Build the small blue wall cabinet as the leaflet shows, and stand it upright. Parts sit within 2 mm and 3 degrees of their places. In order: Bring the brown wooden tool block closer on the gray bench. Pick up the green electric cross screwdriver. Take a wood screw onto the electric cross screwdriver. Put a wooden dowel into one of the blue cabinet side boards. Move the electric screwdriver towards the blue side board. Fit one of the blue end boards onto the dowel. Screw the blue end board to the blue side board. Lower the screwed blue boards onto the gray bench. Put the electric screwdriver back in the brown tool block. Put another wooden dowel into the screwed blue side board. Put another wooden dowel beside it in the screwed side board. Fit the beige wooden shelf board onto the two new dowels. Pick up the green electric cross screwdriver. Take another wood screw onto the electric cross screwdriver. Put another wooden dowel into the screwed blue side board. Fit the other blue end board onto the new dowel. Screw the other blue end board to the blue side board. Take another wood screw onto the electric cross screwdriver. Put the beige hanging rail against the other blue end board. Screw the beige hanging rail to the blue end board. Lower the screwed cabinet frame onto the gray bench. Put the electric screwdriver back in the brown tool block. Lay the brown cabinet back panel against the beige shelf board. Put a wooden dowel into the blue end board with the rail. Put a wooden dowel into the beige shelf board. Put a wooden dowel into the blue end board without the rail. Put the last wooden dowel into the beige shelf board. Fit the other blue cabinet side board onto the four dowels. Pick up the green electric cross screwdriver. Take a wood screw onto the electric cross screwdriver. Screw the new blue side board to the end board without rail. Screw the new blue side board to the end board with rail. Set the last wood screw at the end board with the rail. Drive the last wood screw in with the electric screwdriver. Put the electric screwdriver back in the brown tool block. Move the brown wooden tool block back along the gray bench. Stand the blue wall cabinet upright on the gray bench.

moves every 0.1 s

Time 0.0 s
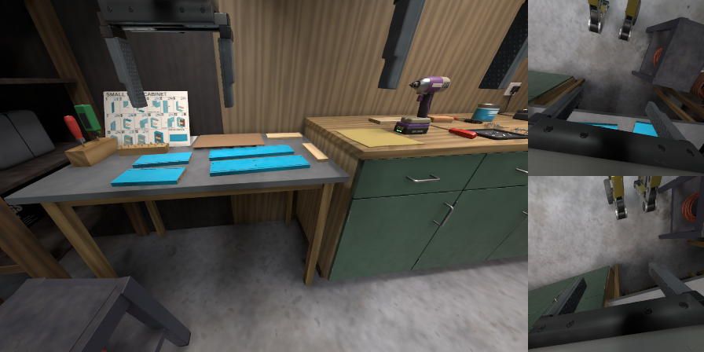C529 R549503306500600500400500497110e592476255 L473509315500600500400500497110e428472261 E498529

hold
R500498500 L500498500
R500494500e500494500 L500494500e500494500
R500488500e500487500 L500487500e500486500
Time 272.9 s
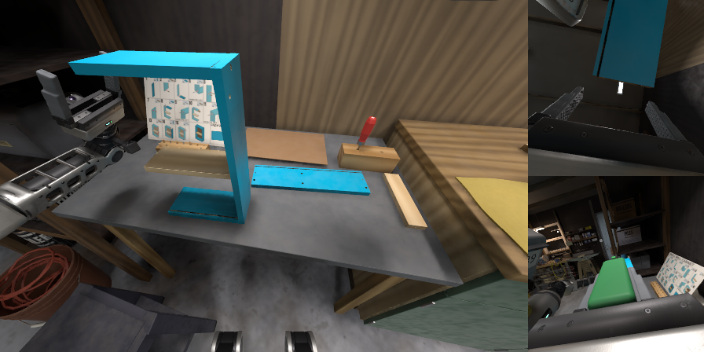C544 R531488323401499513513500599042e616540275 L419517337544411490509494599110e388560271 E500544

L475475476517488515500
L484473472520486518500
L492474472522486520500
L499478475523486521500
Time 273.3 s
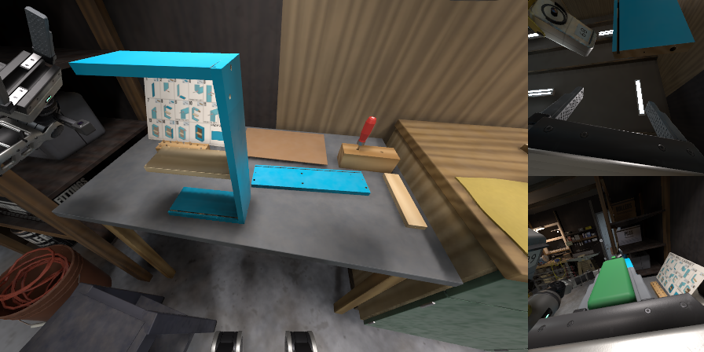C544 R531488323401499513513500599042e616540276 L413506326570432478496465594110e381550267 E500544

L504483479523486521500
L508488482523487521500
L511493486523488521500
L513496490523488521500
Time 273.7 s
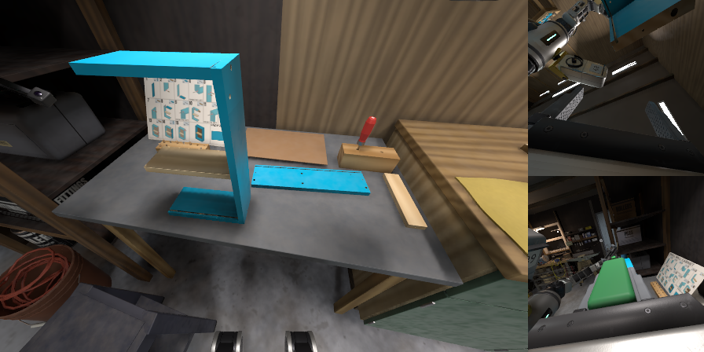C544 R531488323401499513513500599042e616540276 L417502319591466475495434575110e378541264 E500544

L513499494523489521500
L513501498524490521500
L512503501524490521500
L510504503524491522500
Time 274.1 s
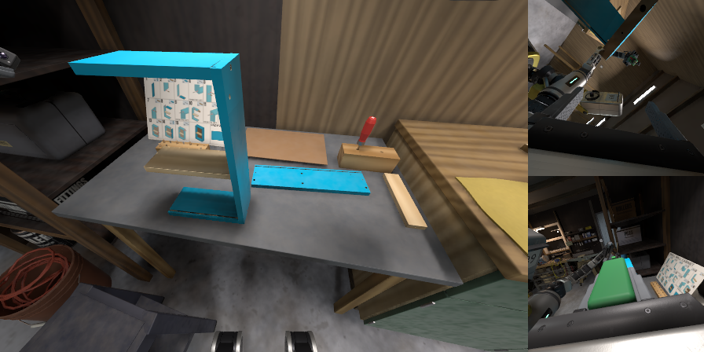C544 R531488323401499513513500599042e616540275 L422502318598499483508414551110e377535264 E500544

L507505505524492522500
L505505507524492522500e500485499
L502505508524493522500e499484498
L498503509524493523500e500486500
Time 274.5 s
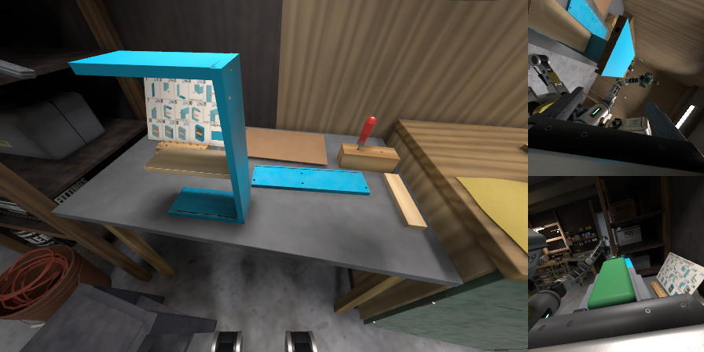C544 R531488323401499513513500599042e616540276 L424504322592538502538409517110e377529264 E500544

L494502510523493523500e500488499
L490500510523493524500
L485498509522493524500
L481496508522493524500
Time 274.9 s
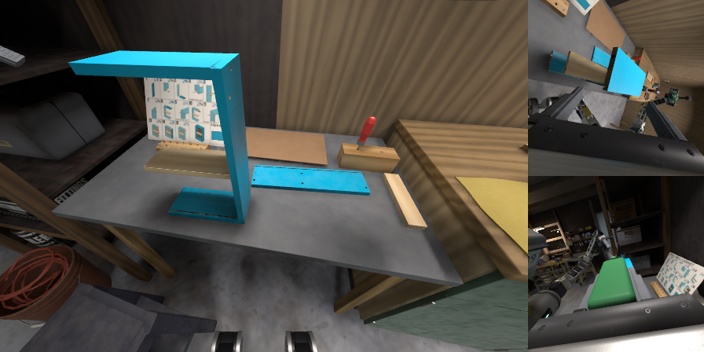C544 R531488323401499513513500599042e616540276 L419504326572563528567426494110e377524263 E500544

L475495507521491524500
L470493505520490525500
L471494501517491521500
L475496499512492515500
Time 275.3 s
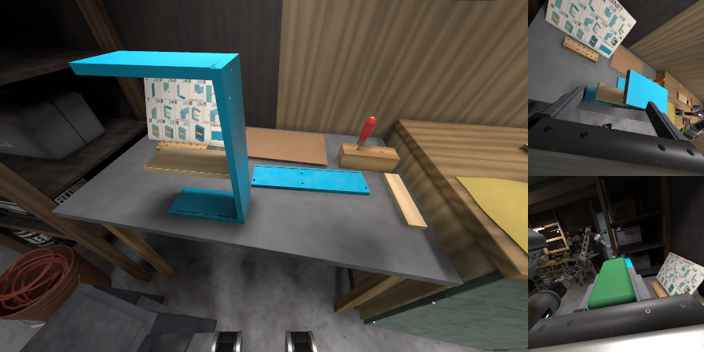C544 R531488323401499513513500599042e616540276 L408502327547571552587452487110e375522258 E500544

L484498499507495509500
hold
L499500500
hold
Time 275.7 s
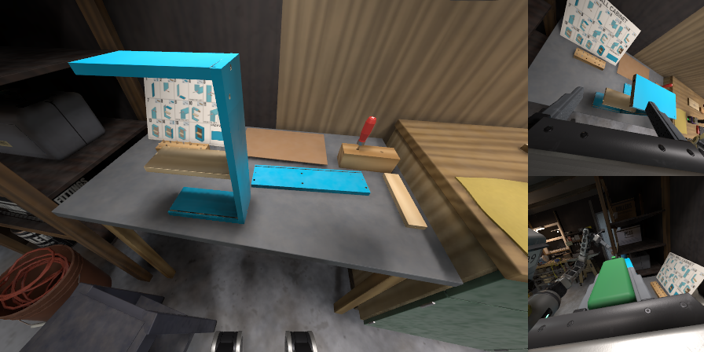C544 R531488323401499513513500599042e616540276 L404501327539571559591460488110e374522256 E500544

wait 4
L500500499
hold
hold
hold
B503500494
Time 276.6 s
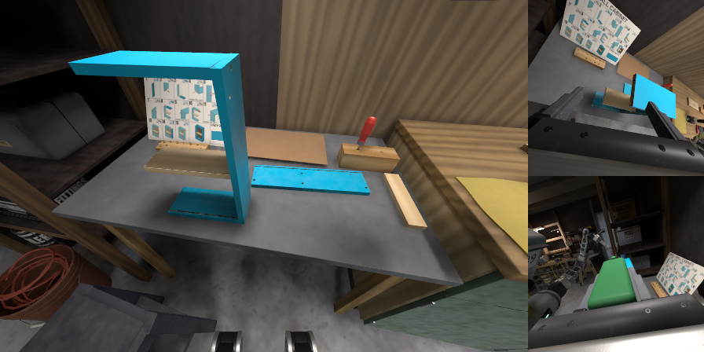C544 R531488323401499513513500599042e616540275 L404501327539571558591460488110e374522256 E500544

B510500480
R501500501 L501500502 B519499462
R502500502 L502501503 B527499447
B532498438
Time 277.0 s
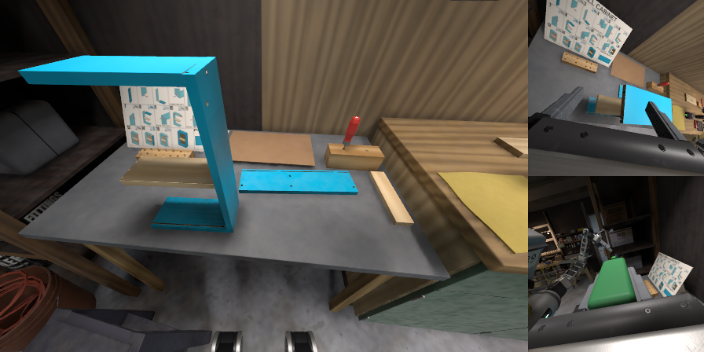C544 R532488323401499513513500599042e616540275 L404501327539571559591460488110e374522256 E500544

L501500501 B533498435
B531498437
B527499445
B520499459
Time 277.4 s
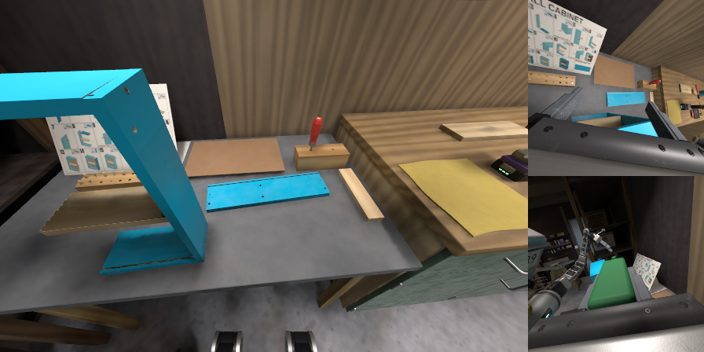C544 R532488323401499513513500599042e616540275 L405501327539571558591460488110e374522256 E500544

L499500498 B511500477
R499499498 B503500494
R498499498 L498499496 B500500507
B499500516
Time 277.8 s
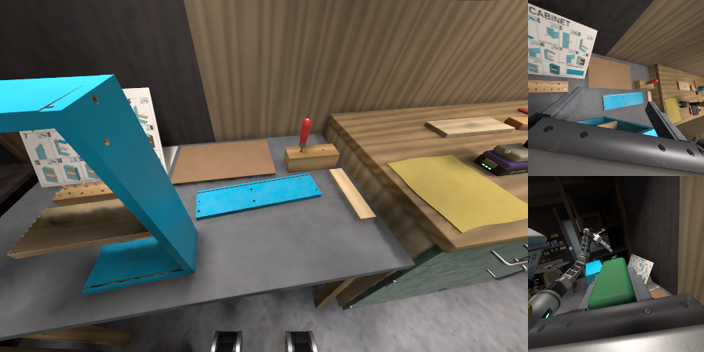C544 R532488323401499513513500599042e616540276 L405501327539571558591460488110e374522255 E500544

B500500523
B500500530
L499500499 B501500538
R499499500 B500500546
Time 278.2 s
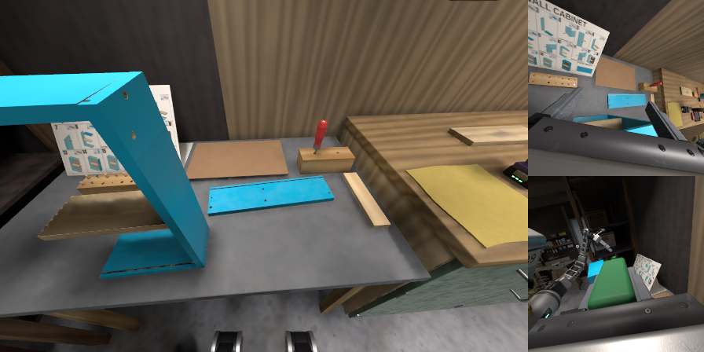C544 R531488324401499513513500599042e615540277 L404501327539571558591460488110e374522253 E500544

B500500553
B500500559
B500500564
L499500500 B500500569
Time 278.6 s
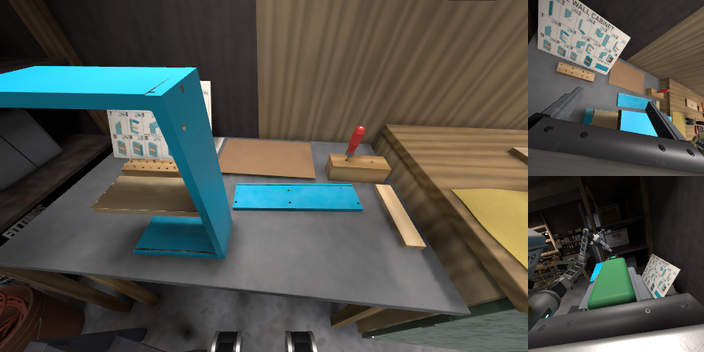C544 R531488324401499513513500599042e614540279 L404501327539571559591460488110e373522252 E500544

R499499499 B500500574
B500500578
B500500580
L500500499 B500500582
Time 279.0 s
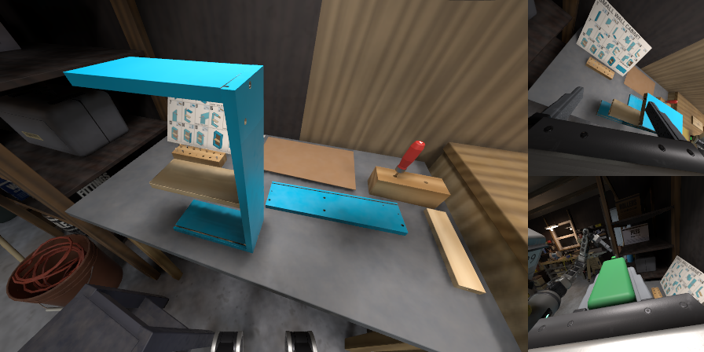C544 R531488324401499513513500599042e616540276 L404501327539571559591460488110e374522255 E500544

R500499500 B500500584
L500500499500499500500 B500500585
L500500500 B500500584
B500500582
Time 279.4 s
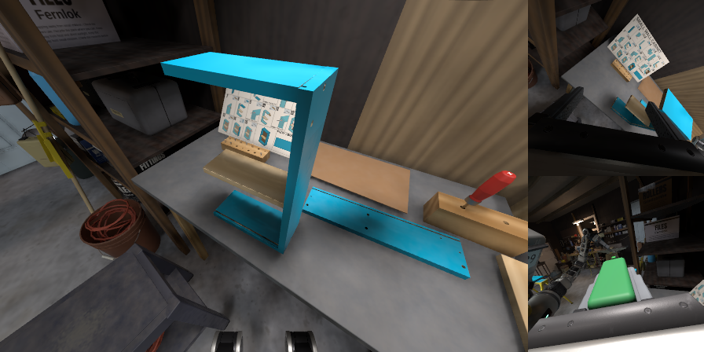C544 R531488324401499513513500599042e616540276 L404501326538571559591460489110e374522255 E500544

B500500580
B500500578
B500500575
B500500570
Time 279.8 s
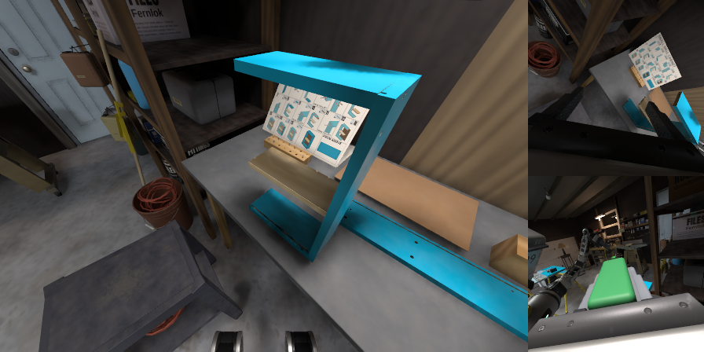C544 R531488324401499513513500599042e616540276 L404501327538571559591460489110e374522255 E500544

B500500565
B500500560
B500500554
B500500546
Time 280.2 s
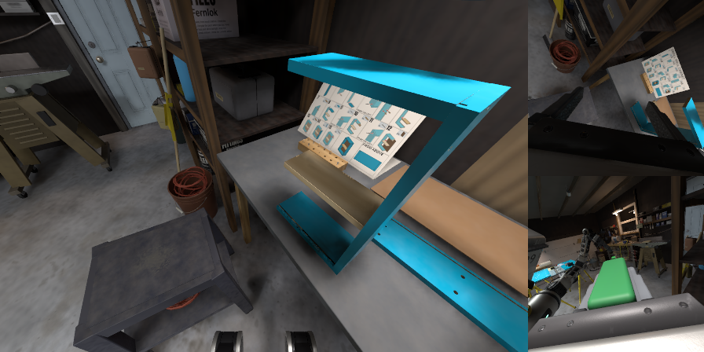C544 R531488324401499513513500599042e616540276 L404501327538571559591460489110e374522255 E500544

R501500499 L501500500 B500500539
L501500501500501500500 B500500532
R501499500 B500500524
R501499500 B500500516
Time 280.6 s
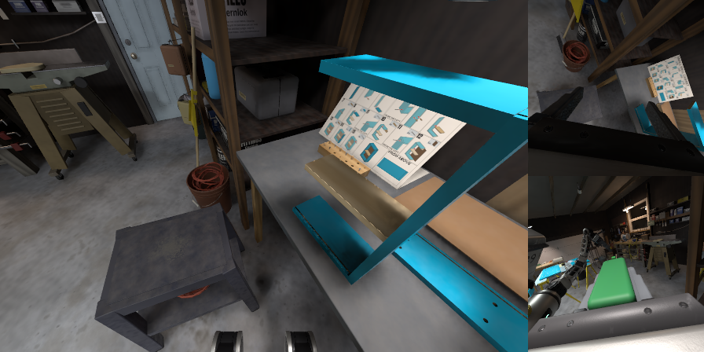C544 R531488323401499513513500599042e616540276 L404501327539571559591460488110e374522255 E500544

L501500500 B500500508
hold
R501499500
hold
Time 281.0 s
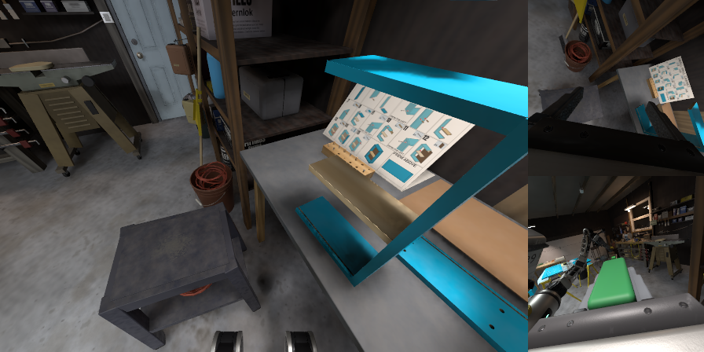C544 R531488323401499513513500599042e616540276 L404501327539571559591460488110e374522255 E500544

L500500500
hold
hold
R510493505
R522486511500500499500
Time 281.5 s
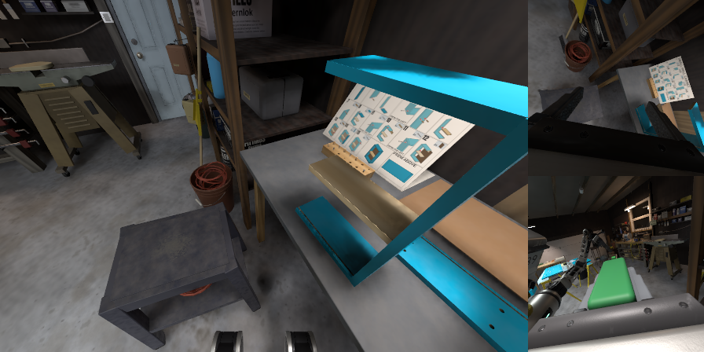C544 R534486325401499513513500599042e616540276 L404501327539571559591460488110e374522256 E500544

R533483517500502492500
R537485520500505484500
R536490520499507476500
R533497518498509470500
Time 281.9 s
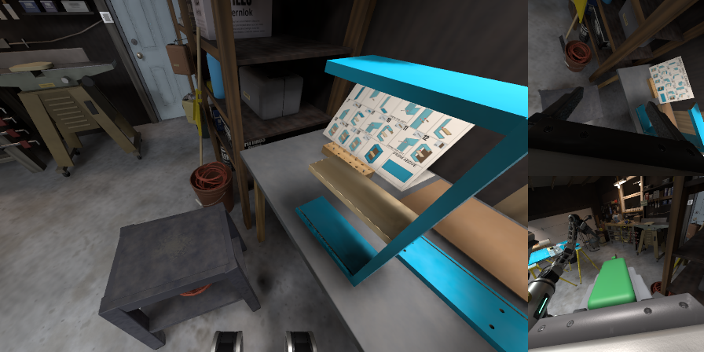C544 R549481333405526520519497598042e613527280 L404501327539571559591460488110e374522256 E500544

R531502517497510467500
R532506517496510466500
R532510517494510467500
R532512516493510467500e479457498
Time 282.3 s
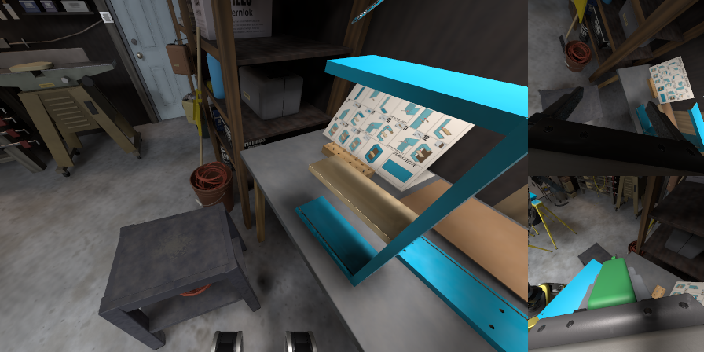C544 R563484340432568528530492595042e605508283 L404501327539571559591460488110e374522255 E500544

R530514514493509469500e482461494
R528515512493508472500e482467494
R526520513492508472500e481472494
R527525513491508471500e480475497
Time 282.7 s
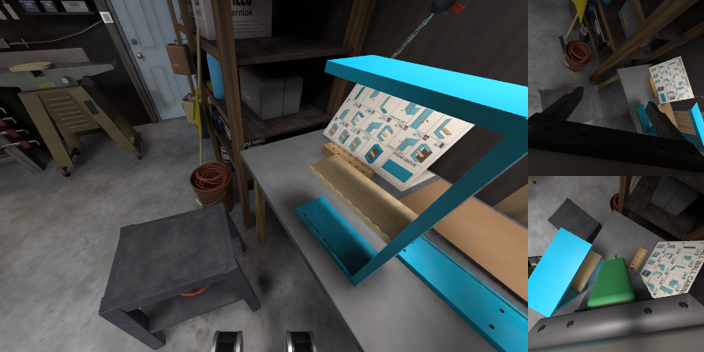C544 R575492346470592524537488592042e597493281 L404501327539571559591460488110e374522255 E500544

R527530513491508472500e484486502
R527537513490508474500e488499507
R522547514492506481500e501512508
R517554516496503490500e514522505
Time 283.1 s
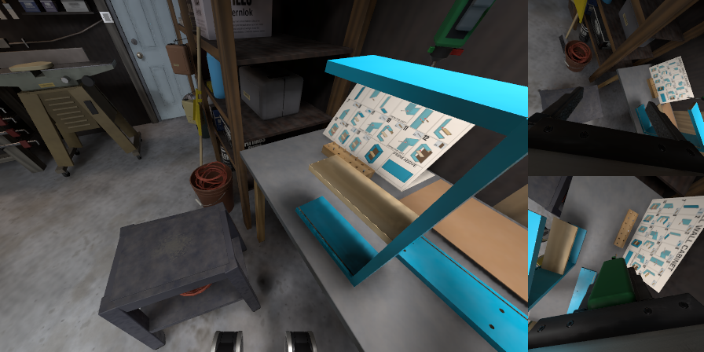C544 R585510352503599513542486590042e593491283 L404501327539571559591460488110e374522255 E500544

R513559515e522527502
R508562513e523529500
R503562511e520528499
R500562509e516527500
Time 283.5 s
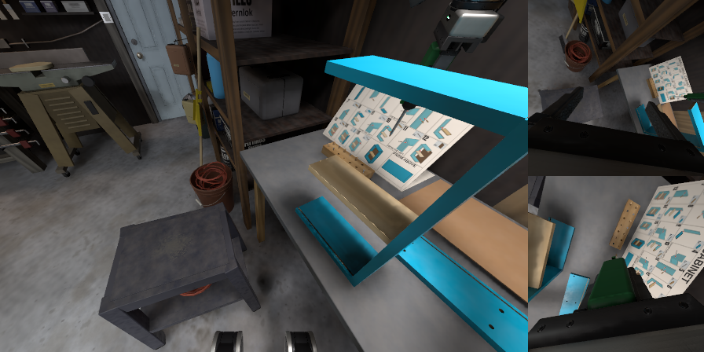C544 R588537358504599513542486590042e602504284 L404501327539571559591460488110e374522255 E500544

R497562508e512526501
R496562507e509526502
R496553506e505520503
R496540504
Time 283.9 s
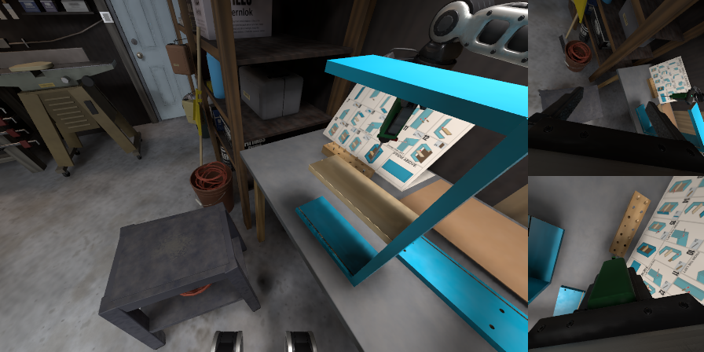C544 R587562360504599513542486590042e606514285 L404501327539571559591460488110e374522255 E500544

R497522502
hold
R500499500
hold
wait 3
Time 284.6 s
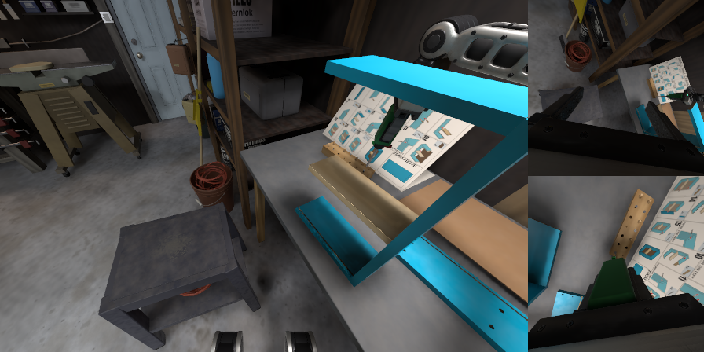C544 R586566361504599513542486590042e606517285 L404501327539571559591460488110e374522255 E500544

R500501500
R500503500
R500507500
R500509500
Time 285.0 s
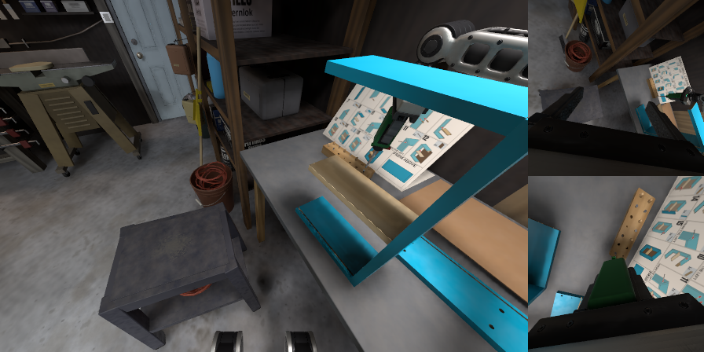C544 R586568361504599513542486590042e607517285 L404501327539571559591460488110e374522255 E500544

R500509500
R500506500
R500505500
R500506500
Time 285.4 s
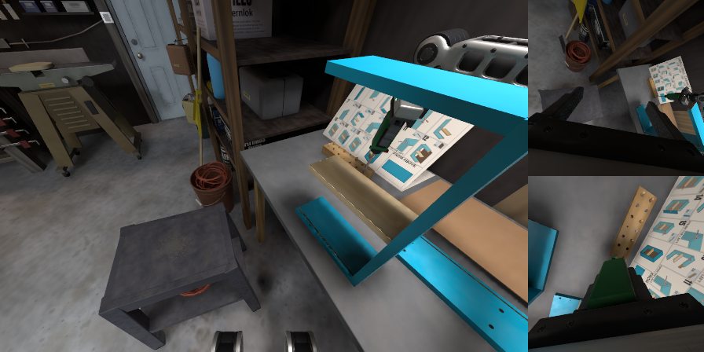C544 R586571361504599514542486590042e607519285 L404501327539571559591460488110e374522256 E500544

R500507499
R500508500
hold
R501507500499500500500
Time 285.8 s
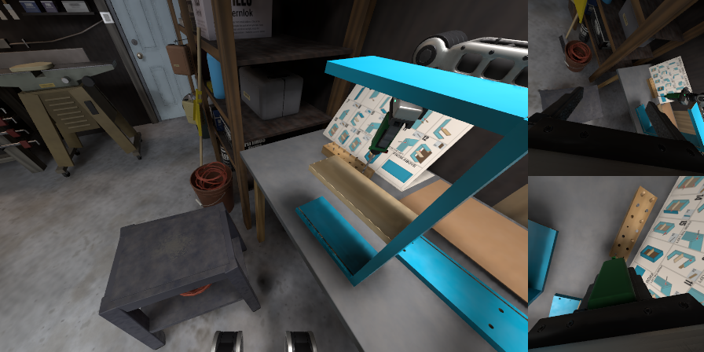C544 R586571361504599514542485590042e607519286 L404501327539571559591460488110e374522256 E500544

hold
hold
hold
hold
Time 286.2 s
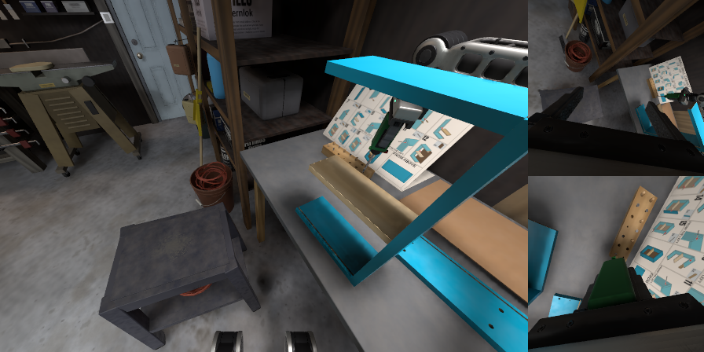C544 R586571361505599514541485590042e607519285 L404501327539571559591460488110e374522256 E500544

hold
hold
hold
hold
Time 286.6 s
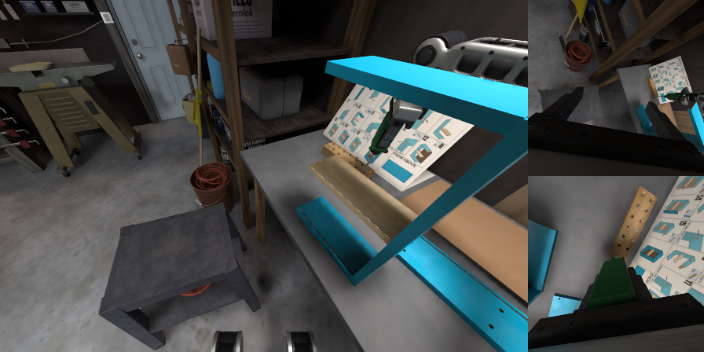C544 R586571361505599514542485590042e607519286 L404501327539571559591460488110e374522256 E500544

hold
hold
hold
hold
